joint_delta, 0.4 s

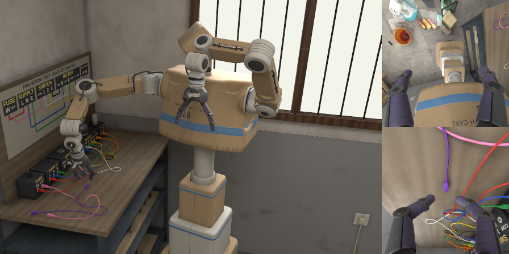R joints 86 55 -121 80 -72 7 -167, 285 -492 65, -29 -6 -95, 22 -98 -1, 40, tips 0 -28 146, 0 28 147. L joints 141 5 -91 99 -84 51 -84, 275 68 452, 0 0 -100, 0 -100 0, 126, tips 0 75 146, 0 -74 147. Torso joints 633. Base. Camera 1457 618 981, -83 -40 -38, -44 90 3

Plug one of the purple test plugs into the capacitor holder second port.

R464494501482538490503490t500505500i500495500 L500501499500500500499500 B500500500
